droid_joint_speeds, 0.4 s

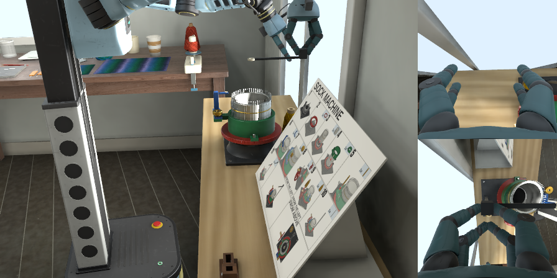R joints 114 24 -125 55 -68 92 34, 594 -277 1054, -6 -21 -97, -98 19 2, 13, tips 19 -15 130, 19 14 130, -19 5 130, -19 -4 130. L joints 76 5 -72 65 -134 75 -43, 652 -29 994, 54 -11 -83, -19 -98 1, 100, tips 19 58 131, 19 -58 131, -19 -58 131, -19 58 131. Torso joints 711. Base. Camera 170 -1356 1321, 13 90 -42, 99 -16 -4

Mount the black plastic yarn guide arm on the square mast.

[-0.02, 0.00, 0.00, 0.01, -0.01, -0.03, 0.01, 1.00, 0.000, 0.000, 0.000, 0.000, 0.000, 0.000, 0.000, 0.000, 0.000, 0.000, 0.000, 0.000, 0.00, 0.00, 0.00, 0.00, 0.00, 0.00, 0.00, 0.11, 0.000, 0.000, 0.000, 0.000, 0.000, 0.000, 0.000, 0.000, 0.000, 0.000, 0.000, 0.000, 0.000, 0.000, 0.000, 0.000]
